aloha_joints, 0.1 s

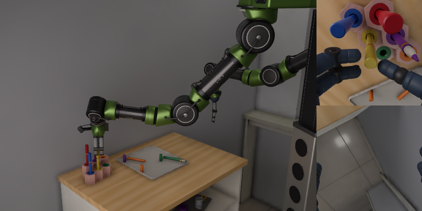R joints -30 48 44 15 -110 23, 640 131 150, 28 15 -95, 95 10 30, 126, tips 0 -75 146, 12 73 147, -12 73 147. L joints 70 34 63 39 -89 101, 349 764 120, 0 0 -100, 98 -17 0, 19, tips 0 19 130, 12 -18 131, -12 -17 131. Torso joints 711. Base. Camera -1053 940 781, 91 -28 -31, -30 -96 1
[1.229, 0.595, 1.093, 0.686, -1.547, 1.770, 0.15, 0.000, 0.019, 0.130, 0.012, -0.018, 0.131, -0.012, -0.017, 0.131, -0.522, 0.840, 0.763, 0.259, -1.925, 0.406, 1.00, 0.000, -0.075, 0.146, 0.012, 0.073, 0.147, -0.012, 0.073, 0.147, 0.711, 0.000, 0.000, 0.000]

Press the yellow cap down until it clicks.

[1.228, 0.593, 1.099, 0.686, -1.550, 1.773, 0.15, 0.000, 0.018, 0.130, 0.012, -0.018, 0.131, -0.012, -0.017, 0.131, -0.522, 0.841, 0.763, 0.259, -1.925, 0.406, 1.00, 0.000, -0.075, 0.146, 0.012, 0.073, 0.147, -0.012, 0.073, 0.147, 0.711, 0.000, 0.000, 0.000]
